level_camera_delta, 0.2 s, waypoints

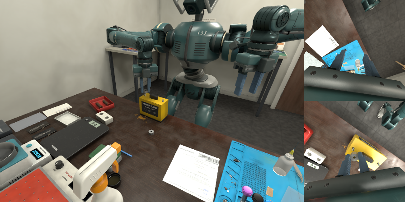R -31 296 654, 0 100 0, 98 0 19, 21. L 315 204 448, 0 100 0, 97 0 25, 50. Base. Camera 436, 0 48 88, 100 0 0

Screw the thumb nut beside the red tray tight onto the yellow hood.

R499501502500500500489 L500500500 B500500500
